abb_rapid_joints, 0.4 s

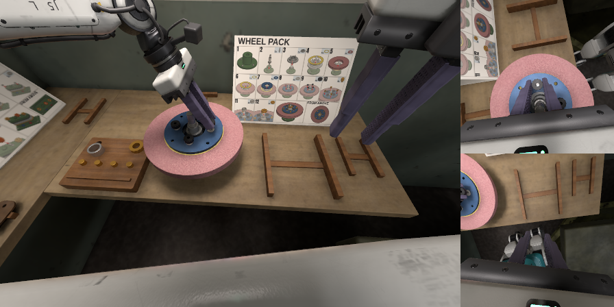R joints 148 52 -111 123 -47 95 90, 300 -210 302, 0 0 -100, -42 -91 0, 35. L joints 110 25 -111 84 -51 64 129, 492 18 166, -7 -40 -91, -99 17 1, 26. Torso joints 385. Base. Head -5 54. Camera 143 -7 485, 58 -6 -81, -9 -100 0
T_ROB_R: MoveAbsJ [148.3,52.3,-110.9,122.5,-47.3,95.2,90.3], vmax, fine, tool0;
T_ROB_R: g_MoveTo 35.1;
T_ROB_L: MoveAbsJ [110.4,24.6,-110.7,84.3,-51.1,64.5,129.3], vmax, fine, tool0;
T_ROB_L: g_MoveTo 26.3;
Set_torso [385.3];
Set_base [0.0,0.0,0.0];
Set_head [-5.4,54.0];

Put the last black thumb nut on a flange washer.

T_ROB_R: MoveAbsJ [148.3,52.4,-110.9,122.5,-47.3,95.4,90.2], vmax, fine, tool0;
T_ROB_L: MoveAbsJ [110.3,24.7,-110.8,84.3,-51.2,64.4,129.2], vmax, fine, tool0;
T_ROB_L: g_MoveTo 0.0;
Set_base [0.1,0.0,0.0];
Set_head [-5.5,54.1];
